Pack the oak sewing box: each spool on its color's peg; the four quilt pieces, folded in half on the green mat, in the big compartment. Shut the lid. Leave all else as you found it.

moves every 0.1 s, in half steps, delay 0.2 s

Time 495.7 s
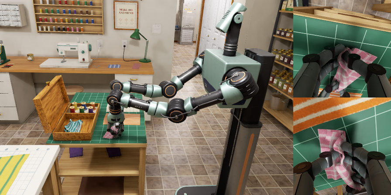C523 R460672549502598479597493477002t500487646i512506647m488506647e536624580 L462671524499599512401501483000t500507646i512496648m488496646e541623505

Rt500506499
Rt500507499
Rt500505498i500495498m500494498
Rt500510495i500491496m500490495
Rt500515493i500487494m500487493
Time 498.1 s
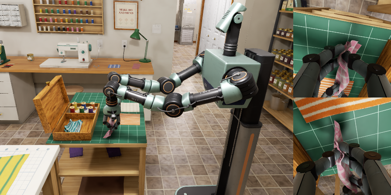C523 R454659549497599483599500485000t500490646i512502648m488503648e532618579 L456660523497599510401499483000t500507646i512496648m488496646e536615505

R484478501503496510500 L486478497497500510500
R484478501501496510500 L486480497497498508500
R486480501501496508500 L486480495497498508500
R486482501501498508500 L488482495497500508500
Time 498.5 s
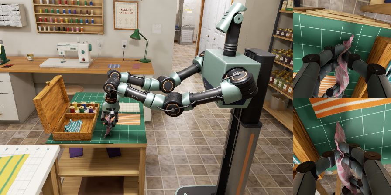C523 R451655549492598485599506488000t500490646i512502648m488503648e531615578 L453656523491599508402492483000t500507646i512496648m488496646e536614505

R488484501502498506500 L490484495497500508500
R492488501502498504500 L494488498
R496490504 L496492498
R500494504500500502500 L500496498500500502500
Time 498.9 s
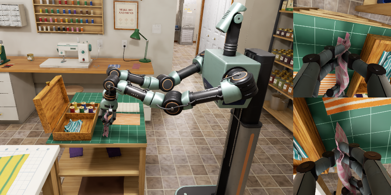C523 R447651548487598485599512490000t500490646i512502648m488503648e530613578 L450652522485599507402486483000t500507646i512496648m488496646e535613506

hold
hold
hold
hold
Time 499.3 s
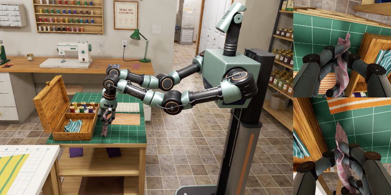C523 R446650548486598485599513491000t500490646i512502648m488503648e530612578 L449651522484598507403485483000t500507646i512496648m488496646e535612506

hold
hold
hold
hold
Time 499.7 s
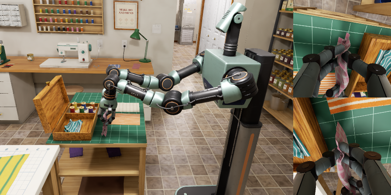C523 R446650548486598485599513491000t500490646i512502648m488503648e530612578 L449651522484598507403485483000t500507646i512496648m488496646e535612506

R500500502500500502500 L502500498
R498502502500500504500 L498500498500500502500
R494506502500502506500 L492502497500500506500
R490508499501502508500 L488504497499500508500
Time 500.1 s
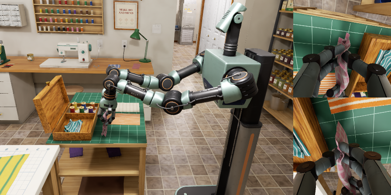C523 R446651548485598485599514491000t500490646i512502648m488503648e530612578 L449651522484598507403485483000t500507646i512496648m488496646e535612506

R484510497501500508500 L484506497499500510500
R482510497499500510500 L482504497499500510500
R484510499499500510500 L484504497499500510500
R486510499499500510500 L486504499499500510500
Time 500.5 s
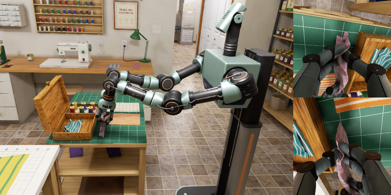C523 R443653548480597486598519491000t500490646i512502648m488503648e530613577 L445653522478597507404479483000t500507646i512496648m488496646e535612505

R492506499 L490502499
R496502500500500504500 L496500500500500504500
L500498498
hold
